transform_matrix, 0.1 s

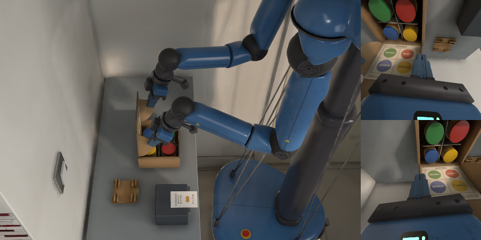R 515 -27 173, 32 8 -94, -26 97 0, 2. L 486 140 168, 47 -1 -88, 4 100 1, 2. Base. Camera 317 959 1370, 5 -61 -79, -100 -9 0
right matrix: -0.912 -0.258 0.319 0.515 -0.244 0.966 0.081 -0.027 -0.329 -0.004 -0.944 0.173; gripper: 0.002
left matrix: -0.883 0.044 0.467 0.486 0.042 0.999 -0.014 0.140 -0.467 0.007 -0.884 0.168; gripper: 0.002
base: 0.000 0.000 0.000

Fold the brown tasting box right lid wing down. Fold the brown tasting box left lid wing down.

right matrix: -0.906 -0.077 0.417 0.503 -0.067 0.997 0.038 -0.021 -0.419 0.006 -0.908 0.166; gripper: 0.000
left matrix: -0.828 -0.131 0.546 0.476 -0.112 0.991 0.067 0.129 -0.550 -0.006 -0.835 0.160; gripper: 0.000
